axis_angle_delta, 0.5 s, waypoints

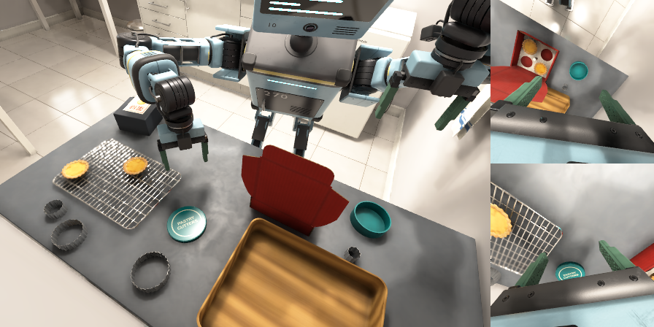R 554 -243 92, 9 5 -99, -57 82 -2, 98. L 499 253 329, 0 0 -100, 0 100 0, 110. Base. Camera 982 3 628, -65 -12 -75, -24 97 6

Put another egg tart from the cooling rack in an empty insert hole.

right position: 4.1 -18.3 0.4; rotation: 0.50 -0.74 -0.45 6.7
left position: 0.0 0.0 0.0
base: 0.0 0.0 0.0
